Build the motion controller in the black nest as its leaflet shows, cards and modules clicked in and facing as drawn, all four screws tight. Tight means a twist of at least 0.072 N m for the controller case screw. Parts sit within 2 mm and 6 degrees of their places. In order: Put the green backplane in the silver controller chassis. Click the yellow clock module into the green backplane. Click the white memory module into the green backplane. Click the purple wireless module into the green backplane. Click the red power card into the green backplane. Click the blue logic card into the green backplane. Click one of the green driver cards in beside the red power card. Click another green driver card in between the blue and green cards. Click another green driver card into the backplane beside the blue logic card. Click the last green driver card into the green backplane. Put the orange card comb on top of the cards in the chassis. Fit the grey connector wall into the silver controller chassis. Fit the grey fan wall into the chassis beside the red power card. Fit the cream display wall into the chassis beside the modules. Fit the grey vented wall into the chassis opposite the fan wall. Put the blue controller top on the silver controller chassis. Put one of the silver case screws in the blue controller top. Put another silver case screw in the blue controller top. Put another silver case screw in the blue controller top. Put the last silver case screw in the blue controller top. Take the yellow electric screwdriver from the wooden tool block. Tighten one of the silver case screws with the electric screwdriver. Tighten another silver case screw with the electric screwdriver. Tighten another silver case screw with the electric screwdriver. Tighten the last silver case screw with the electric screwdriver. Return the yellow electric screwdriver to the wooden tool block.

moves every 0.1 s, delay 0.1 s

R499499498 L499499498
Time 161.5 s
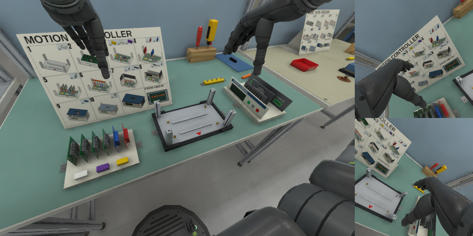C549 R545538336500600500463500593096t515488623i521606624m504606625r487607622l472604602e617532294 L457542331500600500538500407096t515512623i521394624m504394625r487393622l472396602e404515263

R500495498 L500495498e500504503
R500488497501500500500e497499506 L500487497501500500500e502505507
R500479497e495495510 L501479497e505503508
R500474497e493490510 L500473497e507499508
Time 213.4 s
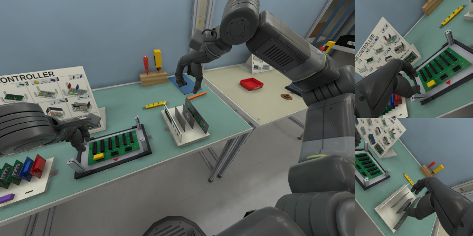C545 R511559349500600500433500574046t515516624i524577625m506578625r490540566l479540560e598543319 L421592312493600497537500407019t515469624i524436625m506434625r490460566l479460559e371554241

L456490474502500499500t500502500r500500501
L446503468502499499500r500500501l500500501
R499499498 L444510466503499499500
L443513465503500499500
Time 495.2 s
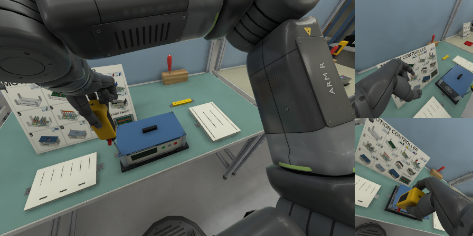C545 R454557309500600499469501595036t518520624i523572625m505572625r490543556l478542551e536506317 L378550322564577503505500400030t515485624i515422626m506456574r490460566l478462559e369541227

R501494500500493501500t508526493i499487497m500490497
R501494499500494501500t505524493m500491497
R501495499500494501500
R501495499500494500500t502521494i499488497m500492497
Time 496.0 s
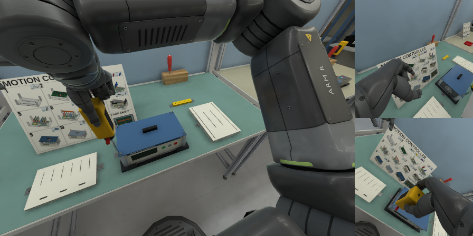C545 R453556309500600499453501588036t522521624i523573625m505571625r490543556l478542551e539508319 L378550322564577503505500400030t515485624i515422626m506456574r490460566l478462559e369541227

Rt497524494m500491497
R502498499500499500500t498525493
Rt498525493m500490497
R502495499t498525493i500486497
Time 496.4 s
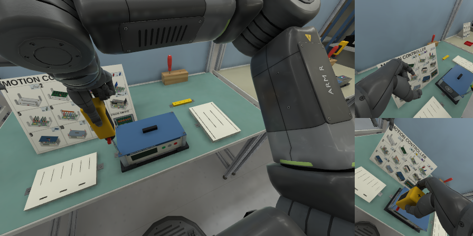C545 R454556309500600499452501588036t519521624i523573625m505572625r490543556l478542551e539508319 L378550322564577503505500400030t515485624i515422626m506456574r490460566l478462559e369541227

R501488500500501501500
R498483508500505501500
R492484521500511500500t499524494i499487497e490494493
R486490535500518500500e480497493
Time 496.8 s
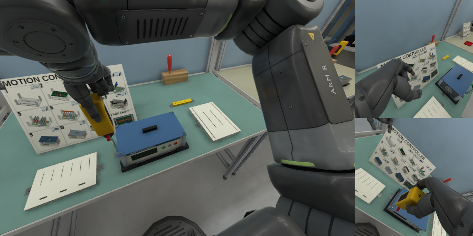C545 R453552312500600499456501590036t517521624i524573625m506572626r490543556l478542551e538506318 L378550322564577503505500400030t515485624i515422626m506456574r490460566l478462559e369541227

R482497545500524500500t500522494i499488497e472502494
R481503547500525500500e468505494
R483505543500522500500e468508494
R487503534501518501500e473508494
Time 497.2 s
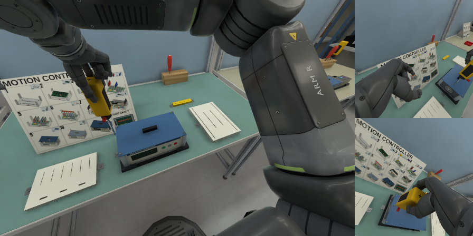C545 R445552330500600498487502599036t516521624i523572625m506572626r490543556l478542551e526508315 L378550322564577503505500400030t515485624i515422626m506456574r490460566l478462559e370541227

R492501524501513501500t501524493e479506495
R496499514501508501500
hold
R501499500
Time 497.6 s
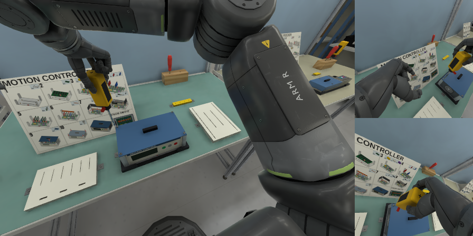C545 R441553339499600499504501600036t516521624i523572625m506572626r490543556l478542551e521510314 L378550322564577503505500400030t515485624i515422626m506456574r490460566l478462559e370541227

hold
hold
Rt500525493i499488497m500488496
hold
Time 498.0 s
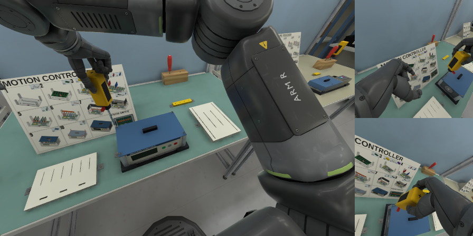C545 R441553339499600499503501600036t516521624i523572625m506572626r490543556l478542551e521510314 L378550322564577503505500400030t515485624i515422626m506456574r490460566l478462559e370541227

R502500499501500499500
R502502500502500498500
hold
hold
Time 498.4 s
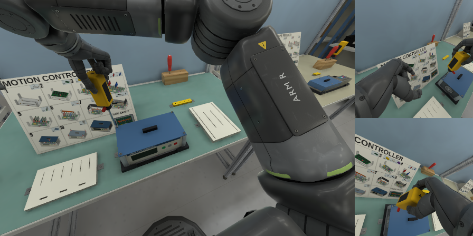C545 R441554339501600500503499600036t515521624i523572625m506573626r490543556l478542551e520510314 L378550322564577503505500400030t515485624i515422626m506456574r490460566l478462559e370541227

R502498499
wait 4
R502498500
hold
hold
hold
R502499499
R502500499
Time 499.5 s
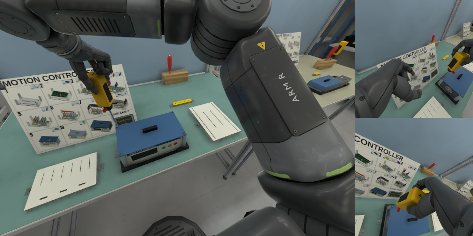C545 R441554339501600501503499600036t515521624i523572625m506573626r490543556l478542551e520510314 L378550322564577503505500400030t515485624i515422626m506456574r490460566l478462559e370541227

R502501499
R502501500
R502502500
R502503499
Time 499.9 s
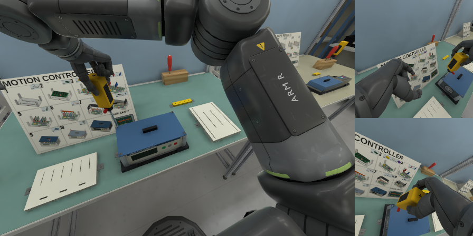C545 R441556340501600501503499600036t515521624i523572625m506573626r490543556l478542551e520511314 L378550322564577503505500400030t515485624i515422626m506456574r490460566l478462559e370541227

R502504499
R501506499
R501506499
hold
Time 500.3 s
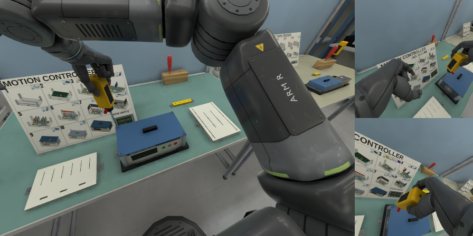C545 R441556340500600501504499600036t514521624i523572625m506573625r490543556l478542551e520511315 L378550323564577503505500400030t515485624i515422626m506456574r490460566l478462559e369541228

Rt503527492i499487497m499486495
Rt504528492
hold
Rt504529491
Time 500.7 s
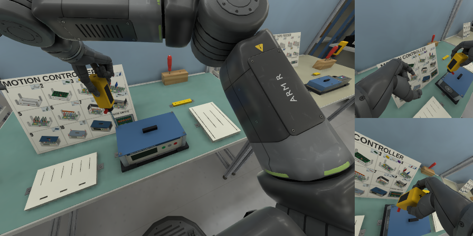C545 R441556340500600501504499600036t514521624i523572625m506572625r490543556l478542551e520511315 L378550323564577503505500400030t515485624i515422626m506456574r490460566l478462559e369541228

Ri499486497
hold
Rm499485495
hold
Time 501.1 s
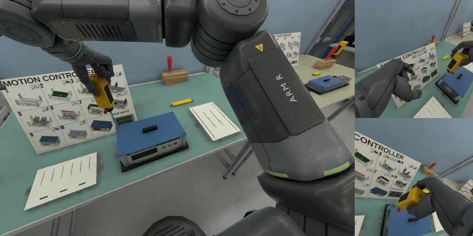C545 R441556340500600501504499600036t514521624i524572625m505573625r490543556l478542551e520511315 L378550323564577503505500400030t515485624i515422626m506456574r490460566l478462559e369541228

hold
hold
hold
Rt503528492i499486497m500486495
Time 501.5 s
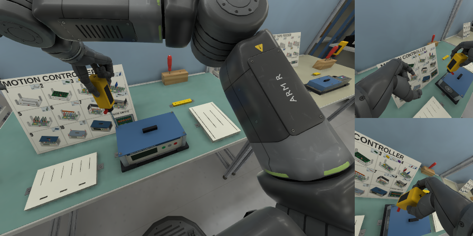C545 R441557340500600501503499600036t515521624i524572625m505573625r490543556l478542551e520511315 L378550323564577503505500400030t515485624i515422626m506456574r490460566l478462559e369541228

hold
hold
hold
Rt502527493i499487497m500487496
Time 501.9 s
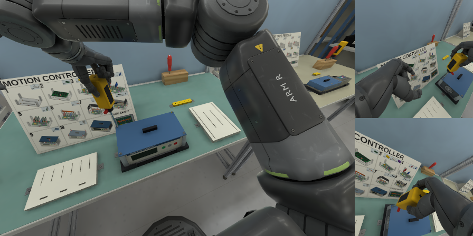C545 R441557340500600501503499600036t515521624i524572625m505573625r490543556l478542551e520511315 L378550323564577503505500400030t515485624i515422626m506456574r490460566l478462559e369541228

hold
R502504499
hold
hold
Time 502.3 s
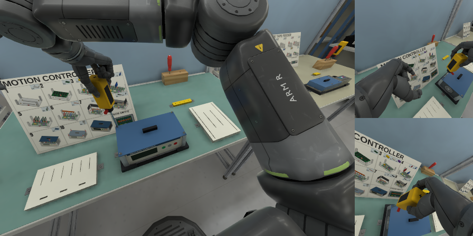C545 R441557340500600501503499600036t514521624i524572625m505572625r490543556l478542551e520511315 L378550323564577503505500400030t515485624i515422626m506456574r490460566l478462559e369541228

hold
R501504499
hold
hold
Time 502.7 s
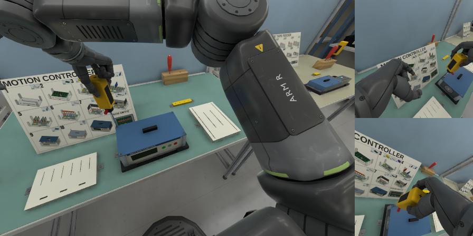C545 R441557340500600501503499600036t514521624i524572625m505572625r490543556l478542551e520511315 L378550323564577503505500400030t515485624i515422626m506456574r490460566l478462559e369541228

hold
hold
R502504499
hold
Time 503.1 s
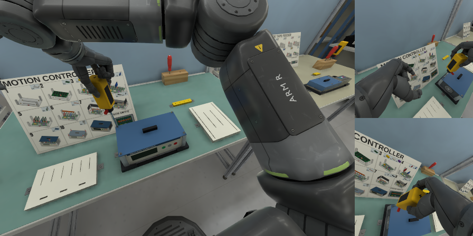C545 R441557340500600501503499600036t514521624i524572625m505572625r490543556l478542551e520511315 L378550323564577503505500400030t515485624i515422626m506456574r490460566l478462559e369541228

Rt503528492
R501505499
hold
Rt503529492i499486497m500486496
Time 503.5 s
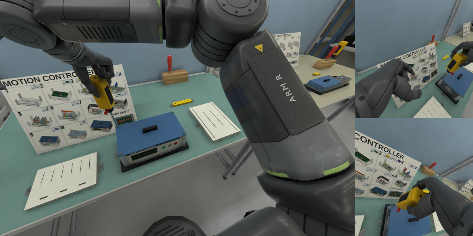C545 R441557340500600501504499600036t514521624i524572625m505573625r490543556l478542551e520511315 L378550323564577503505500400030t515485624i515422626m506456574r490460566l478462559e369541228

hold
hold
hold
hold
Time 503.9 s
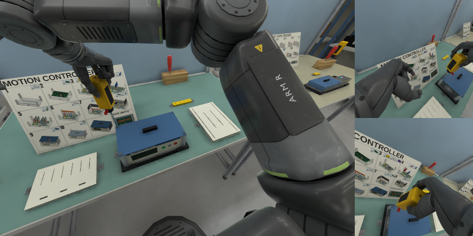C545 R441557340500600501504499600036t514521624i524572625m506573625r490543556l478542551e520512315 L378550323564577503505500400030t515485624i515422626m506456574r490460566l478462559e369541228

R501505499
Rt503528492i499487497m499486495
hold
hold
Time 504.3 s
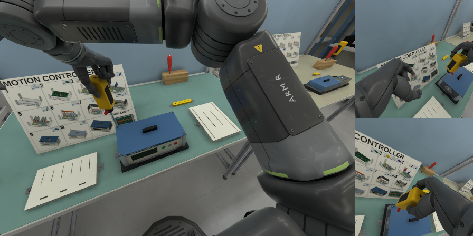C545 R441557340500600501504499600036t514521624i524572625m505572625r490543556l478542551e520512316 L378550323564577503505500400030t515485624i515422626m506456574r490460566l478462559e369541228

R502505499
hold
Rt504529492i499486497
hold
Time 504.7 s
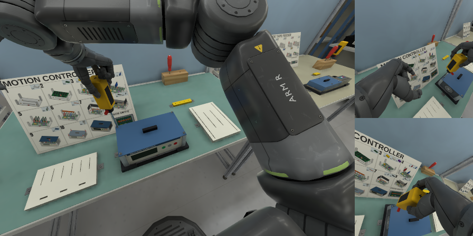C545 R441557340500600501503499600036t513521624i524571625m505573625r490543556l478542551e520512316 L378550323564577503505500400030t515485624i515422626m506456574r490460566l478462559e369541228

hold
hold
R502505500t510527492i498489497
Rt512526493i498491498m499486496
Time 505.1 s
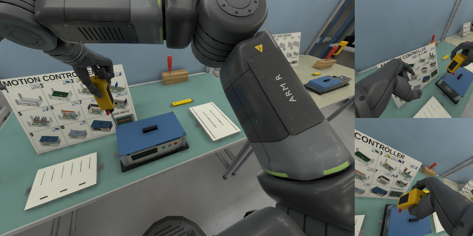C545 R441557340500600501502499600036t507520624i525569625m506573625r490543556l478542551e521512316 L378550323564577503505500400030t515485624i515422626m506456574r490460566l478462559e370541228

Rt515526494i498493498m499487496
Rt516526494i498494499
R503505499500502499500t518525494i498495499
R503502499t519524494i498496499
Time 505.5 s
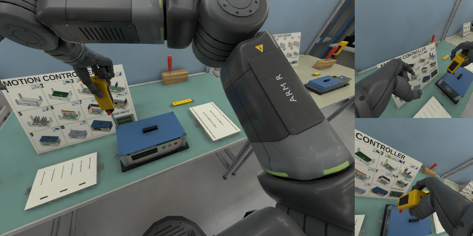C545 R441557340500600501501499600036t507520624i524568625m507573625r489544556l478542551e521512316 L378550323564577503505500400030t515485624i515422626m506456574r490460566l478462559e370541228

R502499499t519524495m497488497
R502498500500497500500
R502498500500491500500
R503498501500487500500
